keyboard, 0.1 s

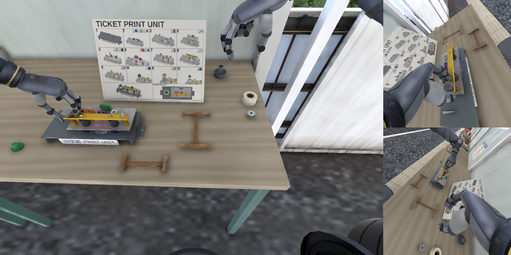R 127 234 440, 0 100 0, -99 0 11, 45, tips 15 17 124, 23 76 125, 7 76 125, -10 41 66, -21 39 60. L -401 414 414, -1 100 0, -95 -1 -32, 36, tips 15 -21 125, 24 -72 125, 7 -73 125, -10 -41 63, -21 -39 57. Base. Head -14 50. Camera 1377, -1 77 64, 100 1 0

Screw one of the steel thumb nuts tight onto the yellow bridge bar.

L> q11 x1
